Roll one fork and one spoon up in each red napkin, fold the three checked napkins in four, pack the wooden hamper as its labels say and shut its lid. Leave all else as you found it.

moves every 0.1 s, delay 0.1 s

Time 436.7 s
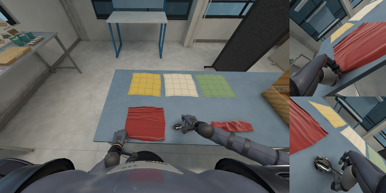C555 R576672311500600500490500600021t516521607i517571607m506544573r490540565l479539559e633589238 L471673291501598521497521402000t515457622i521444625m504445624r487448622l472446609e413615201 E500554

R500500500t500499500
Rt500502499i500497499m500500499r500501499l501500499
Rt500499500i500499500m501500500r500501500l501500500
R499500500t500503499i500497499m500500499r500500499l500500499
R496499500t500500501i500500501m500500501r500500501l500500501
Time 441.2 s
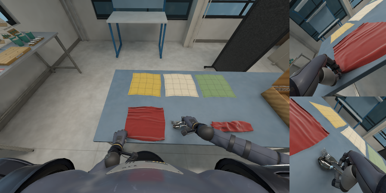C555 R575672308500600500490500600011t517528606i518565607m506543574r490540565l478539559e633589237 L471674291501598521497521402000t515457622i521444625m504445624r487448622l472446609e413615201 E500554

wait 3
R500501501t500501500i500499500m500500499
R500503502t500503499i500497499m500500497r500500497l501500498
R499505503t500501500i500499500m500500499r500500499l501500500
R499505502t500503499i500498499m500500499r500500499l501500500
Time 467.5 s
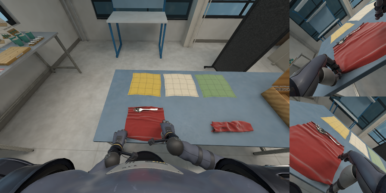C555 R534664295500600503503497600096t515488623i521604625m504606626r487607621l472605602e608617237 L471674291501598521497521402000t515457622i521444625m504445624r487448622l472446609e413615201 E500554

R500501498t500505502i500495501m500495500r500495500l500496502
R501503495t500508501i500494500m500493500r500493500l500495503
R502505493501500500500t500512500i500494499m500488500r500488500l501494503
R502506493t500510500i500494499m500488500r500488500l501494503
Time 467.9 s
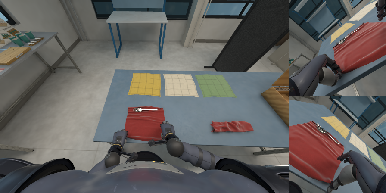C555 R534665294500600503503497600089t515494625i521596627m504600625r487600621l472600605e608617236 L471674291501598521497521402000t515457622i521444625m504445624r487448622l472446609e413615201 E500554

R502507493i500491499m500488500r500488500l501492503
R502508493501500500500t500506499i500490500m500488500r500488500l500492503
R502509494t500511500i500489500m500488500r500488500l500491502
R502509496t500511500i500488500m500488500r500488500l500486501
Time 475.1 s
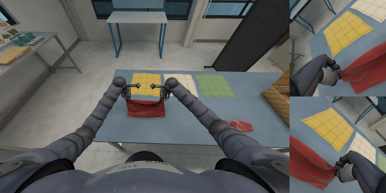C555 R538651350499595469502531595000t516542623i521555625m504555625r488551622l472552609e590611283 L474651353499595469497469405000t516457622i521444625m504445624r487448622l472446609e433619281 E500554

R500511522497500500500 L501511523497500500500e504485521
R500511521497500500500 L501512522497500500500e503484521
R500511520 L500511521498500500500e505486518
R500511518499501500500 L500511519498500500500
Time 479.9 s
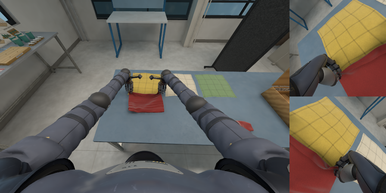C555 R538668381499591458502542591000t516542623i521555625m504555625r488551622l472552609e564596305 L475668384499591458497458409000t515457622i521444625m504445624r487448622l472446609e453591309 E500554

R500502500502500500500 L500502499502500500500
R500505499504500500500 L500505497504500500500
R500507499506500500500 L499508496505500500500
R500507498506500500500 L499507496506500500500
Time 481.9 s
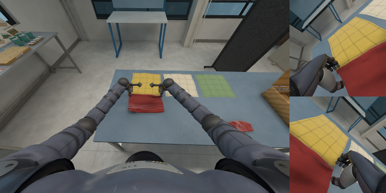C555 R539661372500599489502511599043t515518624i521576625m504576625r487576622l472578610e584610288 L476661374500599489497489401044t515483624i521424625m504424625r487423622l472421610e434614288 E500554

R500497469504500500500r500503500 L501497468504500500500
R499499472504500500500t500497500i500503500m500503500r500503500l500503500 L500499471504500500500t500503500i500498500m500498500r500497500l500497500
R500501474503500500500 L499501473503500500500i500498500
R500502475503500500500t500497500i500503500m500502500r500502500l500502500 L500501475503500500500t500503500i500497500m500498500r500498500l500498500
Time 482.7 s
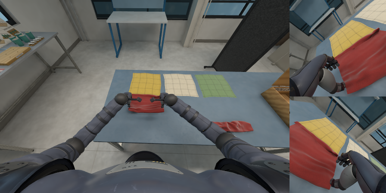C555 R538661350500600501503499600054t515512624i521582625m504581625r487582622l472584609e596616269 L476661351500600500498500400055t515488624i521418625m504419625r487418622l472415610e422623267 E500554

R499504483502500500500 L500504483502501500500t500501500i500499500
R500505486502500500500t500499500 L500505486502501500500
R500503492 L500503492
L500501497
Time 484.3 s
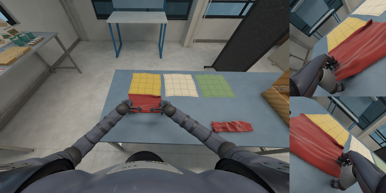C555 R538673342500600504503496600057t515511624i521582625m504583625r487583622l473585609e596620260 L476673345500600503497503400056t515489624i521417625m504418625r487417622l472415610e421626258 E500554

R500505500 L500506500
Rt500501500
hold
Rt501500500
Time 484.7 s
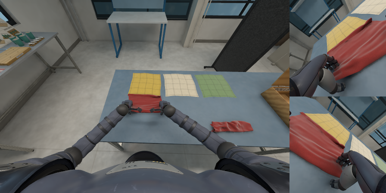C555 R538675343500600504503496600057t514511624i521582625m504583625r487583622l473585609e596620260 L476675345500600504497504400056t515489624i521417625m504418625r487417622l472415610e422626258 E500554

Rt501503500i500498500m500497500r500497500l500498500 Lt501499500i500501500r501503500l500503500
Rt501505500m500499500r500494500l500494500 Lt501494500i500503500m500501500r501506500l500506500
R500502501t501509500i500496500m500498500r500494500 L499502501501499500500t501492500i500504500m500502500r500505500
R500502502501500499500t501511500i500495500m500498500r500496500l500496500 Lt501489500i500505500m500503500r500503500
R501502503t501508500i500497500r500497500l500498500 L500502502501500500500t501492500r500502500l500502500
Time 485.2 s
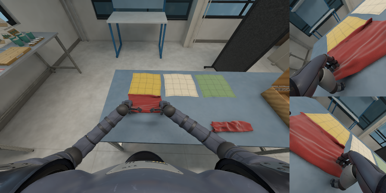C555 R538675343500600503503497600051t514514624i521579625m504581625r487578622l473579609e596620261 L476675345500600504498504400051t515485624i521421625m504419625r488423622l472421610e422626258 E500554

R501503502501500500500t501509499i500495499m500496499r500496500l500497500 L500502503t501491499i500504500m500504500r500503500l500503500
R501503502t501506499r500496500l500496500e502499501 L500502503501500500500t500495500i500503500m500504500r500504500l500504500
R501503502501500500500t501508499i500496500m500496500r500496500e502499501 Lt500493499i500504499m500504499r500504500l500504500
R501502503t500504499l500497500 L500502502501500500500t500493499i500505499m500504499r500504500l500504500
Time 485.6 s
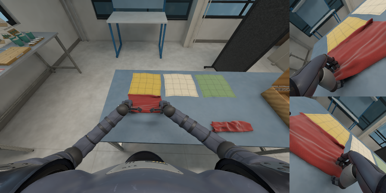C555 R538675344500600504502496600039t515521624i521574624m504577625r487573622l473575609e596620261 L476675346500600505497505400039t515478624i521425625m504423625r488426622l472424610e422626258 E500554

Rt500507499i500497500m500497500r500498500l500497500 Lt501493499m500504500r500503500
R501502502502500500500t500506500i500496500m500497500r500498500l500497500 L499502501501500500500t500495499i500503500r500503500l500503500
Rt500506500m500497500r500497500 L499501501t500496499i500503500m500503500r500503500l500503500
R501502501t500504500i500497500m500497500r500497500l500497500 L499501502501500500500t500496500i500503500m500503500r500503500
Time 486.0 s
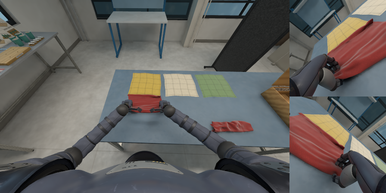C555 R538675344500600506502494600029t515528623i521570625m504573625r487570622l473572609e596620261 L476675346501600506497506400027t516471623i521430624m504428625r488431622l472429610e422626257 E500554

R501502502501501499500t500505499i500496499m500496499r500496500l500496500 L500501502502500500500t500497500i500503500r500503500l501503500e498499502
R500502502502501499500 L500501502t500497500m500502500
R500502502502500500500t500504500i500497500m500497500r500497500l500497500 L500501502501500500500t500497500i500503500m500503500r500503500l500503500
L500501501501500500500t500497500
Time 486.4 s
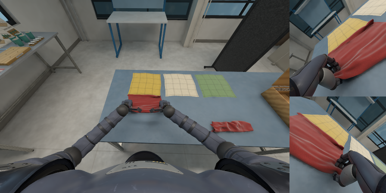C555 R538675345500600508503492600020t515532622i521565624m504569624r487566622l472568609e596620260 L476675347501600508497508400020t516468622i521434624m504431625r488434622l473432610e421626258 E500554

R501501501501500500500t500502500i500498500m500498500r500498500 L500501501t500497500i500503500m500503500r500502500l500503500
R501501502t500503500i500497500m500497500r500497500l500498500 L500501502501500501500t500497500i500503500m500503500r500503500l500503500
Rl500497500
R501501502t500503500i500498500m500498500r500498500 L500501502500500500500t500497500i500503500m500503500r500503500l500503500
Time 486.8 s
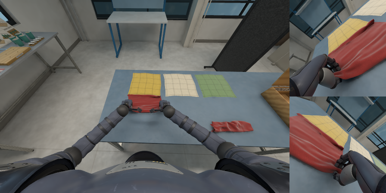C555 R538675345500600509503491600014t516535623i521563624m504566625r488563622l472565609e596620260 L476675347500600509497509400013t516464622i521437624m504435625r488437622l472435610e421626258 E500554

Rt500503500i500497500m500497500r500498500l500497500
R500501502r500498500 L500500502t500497499i500503499m500503499r500502500l500503500
Rt500503499i500497499m500497500r500497500l500497500 Lt500497499r500503500
Rt500503499i500497499r500497500 Li500502500m500502500l500502500
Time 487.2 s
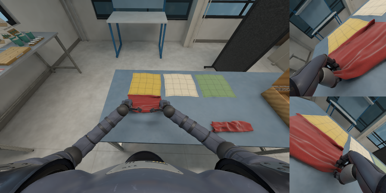C555 R538675346500600509503491600008t516538623i521560625m504563625r488560622l472562609e596620260 L476675348500600509497509400007t516461622i521441624m504438624r488440622l472439610e422626258 E500554

Rm500498500l500498500 L500500500
hold
Rt500502500r500499500 Lt500499500i500501500m500501500r500501500l500501500
Rm500499500l500499500 Lt500498500i500501500
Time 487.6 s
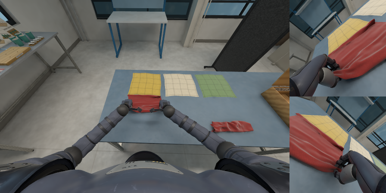C555 R538675346500600509503491600005t516540622i521558624m504561625r488558622l472560609e595620260 L476675348500600509497509400004t516460622i521442624m504439625r488442622l472440610e422626258 E500554

Rt500502500r500499500 Li500501500m500501500
Rt500503500i499498500m500499500r500499500l500499500 Li500502500m500502500r500501500l501501500
Rt500503499m500499500r500499500 Lt500498500
Ri500497500m500498500r500498500l500498500 Lr500502500l500502500
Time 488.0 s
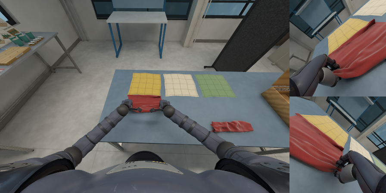C555 R538675346500600509503491600003t516541622i521558624m504560625r488556622l472558609e595620260 L476675348500600509497509400002t516458622i521443624m504441625r488443622l472441610e422626258 E500554

Rt500503499 Li500502499m500502499
Lt500497499i500503499r500502500l500502500
Ri500497499m500499500r500499500
Rt500504499i500496499l501499500 Lm500501500
Rm500498500
Rr500499500
Rl500499500
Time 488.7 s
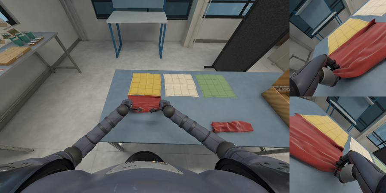C555 R538675346500600509503491600001t515541622i521557625m504558625r488554622l472556609e595620260 L476675348500600509497509400000t516458622i521443624m504442624r488446622l473444610e422626258 E500554

Rt501505499i499496499r500499500 Lm500502500
Rt501511496i499493497m500497498 Lt501491497i499506498m500503499
Rt501513495i499491497m500496498r500499500l500499500 Lt501489496i499507498m500504499
R501499500 L500499500r500501500
R501497500t502513495 L500497500t501488496i500508498l500501500
R501495499 L499495499i500509497
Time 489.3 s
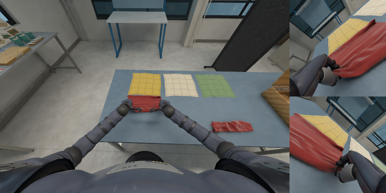C555 R538675346500600509503491600000t515542623i521557625m504557624r488553622l472555609e596620260 L476675348500600509497509400000t516457622i520443625m504443624r488446622l473444610e422626258 E500554

R500493499 L499493499t501488495m500504499r500501500l500502500
R500492499m501496499 L499492499t501487495r500502500
R500491499 L499492499i499510497
R501492499r500499500 L499492499m501504498
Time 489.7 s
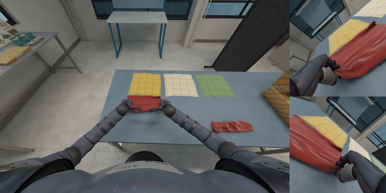C555 R538672345500600509503491600000t515542623i521556625m504557624r488552622l472554609e596620260 L475672347500600509497509400000t516457623i521443625m504444625r488447622l472446610e421625258 E500554

R501493499l500499500 L500493499l500501500
R501493499i500490497 L500493499t501486494i500511496m501505498r500501500
R501494499 L499494499
Rm500496498 L499496499
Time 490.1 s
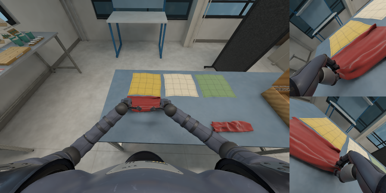C555 R538669345500600509503491600000t516542623i521556625m504556625r488552622l472554609e597619260 L475669347500600509497509400000t516457623i521444626m504445625r488449622l472447610e420625258 E500554

R500498500t501514494
Rm500496498
hold
hold
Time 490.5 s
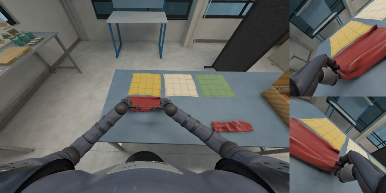C555 R539668345500600509503491600000t516542623i522556625m504556624r488551622l472553609e598619260 L475668347500600509497509400000t516457623i522444626m505445625r488450622l472447610e420625258 E500554

R500498498 L500498499
R500496497 L500495498
R501494496 L499493496
R501493495 L499493495
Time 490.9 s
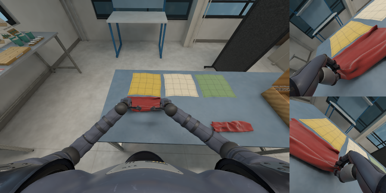C555 R539667344500600509503491600000t516542623i522556626m504556624r488551622l472553609e598619260 L475667346500600509497509400000t516457623i522444626m505445625r488450622l472447610e420625258 E500554

R500492495t501514495 L499492495
R500492495 L499492495
R500491495 L500492495
R500491495t501514494m500496499r500499500l500499500 L500492494
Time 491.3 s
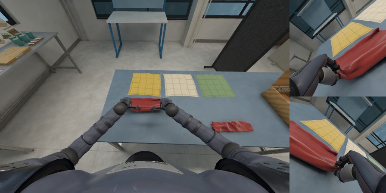C555 R539664342500600509503491600000t516542623i522556626m504556624r488551622l472553609e599619259 L475664344500600509497509400000t516457623i522444626m505445625r488450622l472447610e418625257 E500554

R500492495 L500491495
R501493495i498489496e505497501 L499492495
R501493496m500495498 L499493496
R500494497 L500495497
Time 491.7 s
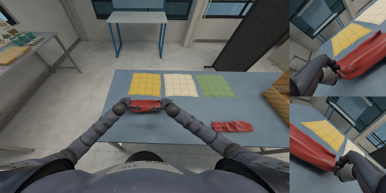C555 R539660340500600509503491600000t516542623i522556626m504555625r488551622l472552609e601618259 L475660342500600509497509400000t516457623i522444626m505445625r488450622l472447610e418625256 E500554

Rt501515494
hold
hold
R500496497 L500495497
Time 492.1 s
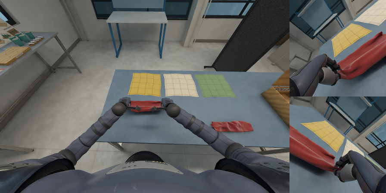C555 R539659339500600509503491600000t515542623i521556626m503555625r488551622l472552609e601618259 L475659341500600509497509400000t516457623i522444626m505445625r488450622l472447610e417625255 E500554

R500491494499500500500 L500491493
R501488491 L499488490499500500500
R501487489 L499487489
R500486487499500500500 L499486487499500500500
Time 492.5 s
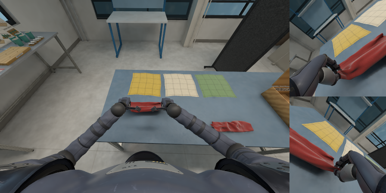C555 R539656337500600508503492600000t515542623i521556626m503555625r488551622l472552609e602617258 L475656339500600508497508400000t516457623i522444626m505445625r488450622l472447610e416625255 E500554

R500486487498500500500 L499486486498500500500
R500486485 L499486485
R500486484 L500486484499500500500e495498498
R500487483498500500500r500499500 L500487483498500500500
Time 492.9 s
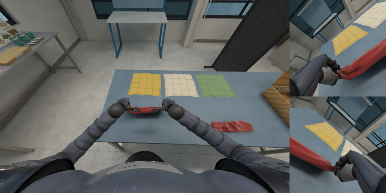C555 R538650331500600507503493600000t515542623i521556626m503555625r488551622l472552609e604617257 L474650333500600507497507400000t516457623i522444626m505445625r488450622l472447610e415624253 E500554

R500488483 L500488483
R500489483498500499500 L499489483498500500500
R500490483497500499500 L499490482497500500500
R499491484497500500500 L499491483497500501500
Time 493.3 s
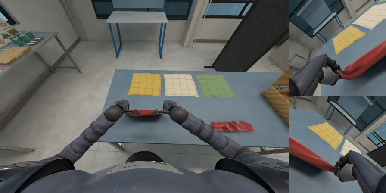C555 R538645324500600505503495600000t515542623i521556626m503555625r488550622l472552609e605616255 L474645325501600504497504400000t516457623i522444626m505445625r488450622l472447610e413624251 E500554

R500492485497500500500e503498499 L500492485498500501500
R500494487e503497499 L500494487498500500500
R500495489499500500500e502499499 L500495489498500500500
R500497493499500500500 L500497493
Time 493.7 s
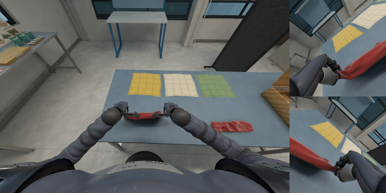C555 R538641317500600501503499600000t515542623i521556626m503555625r488550622l472552609e606616254 L474641319500600501497501400000t516457623i522444626m505445625r488450622l472447610e413624249 E500554

R500500498 L500499498
R500503503499500500500 L500504502499500500500
R500507505498500500500 L500507505498500500500
R501509506497500500500 L500509506497500500500
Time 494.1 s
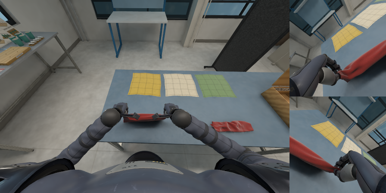C555 R538641316500600500503500600000t515542623i521556626m503555625r488550622l472552609e606616254 L474641317500600500497500400000t516457623i522444626m505445625r488450622l472447610e413624249 E500554

R501511507497500500500 L500511507496500500500
R500512508496500500500 L500512508496500500500
R500513509496500500500 L500512510497500500500
R500513511496500500500 L499512511497500500500
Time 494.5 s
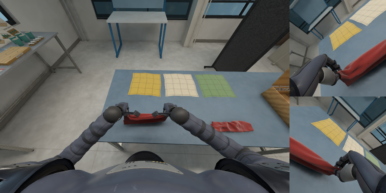C555 R538646318500600495503505600000t515542623i521556626m503555625r488550622l472552609e605616255 L474646320500600494497494400000t516457623i522444626m505445625r488450622l472447610e414624251 E500554

R500512512497500500500 L500513512496500500500
R501512513497500500500 L500513513496500500500
R501513514496500500500 L500512514497500500500
R500512515496500500500 L500512515497500500500
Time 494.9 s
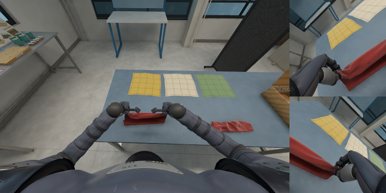C555 R538651323500599489503511599000t515542623i521556626m503555625r488550622l472552609e603617258 L474651325500599489497489401000t516457623i522444626m505445625r488450622l472447610e416625254 E500554

R500512515497500500500 L500512515496500500500
R501512515497500500500 L500511515496500500500
R501511514496500501500 L500511514497500500500
R501510513497500500500 L500511513497500500500
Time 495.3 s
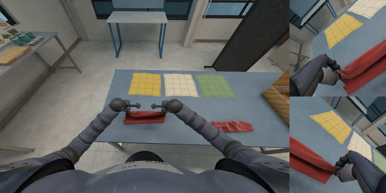C555 R538657329500599484503516599000t515542623i521556626m503555625r488550622l472552609e600617262 L474657331499599483497483402000t516457623i522444626m505445625r488450622l472447610e419625259 E500554

R500510512497500500500 L500510512497500500500
R500509512497500500500 L500509512497500500500
R500508511497500500500 L499508511498500500500
R500507510498500500500 L500507509498500500500
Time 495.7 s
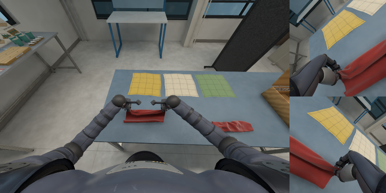C555 R539661334499598479503521598000t515542623i521556626m503555625r488550622l472552609e597617266 L475661336499598479497479402000t516457623i522444626m505445625r488450622l472447610e422624263 E500554

R500506507 L500506507498500500500
R501503504499500500500 L500503504
R501501501
hold
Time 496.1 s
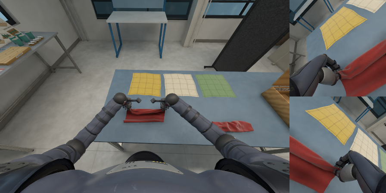C555 R539664338499597476502524597000t515542623i521556626m503555625r488550622l472552609e595617268 L475664339499597476497476403000t516457623i522444626m505445625r488450622l472447610e424624266 E500554

hold
R500502503501500500500 L499503503
R500506506 L500506507501500500500
R500508508501500500500 L500508509
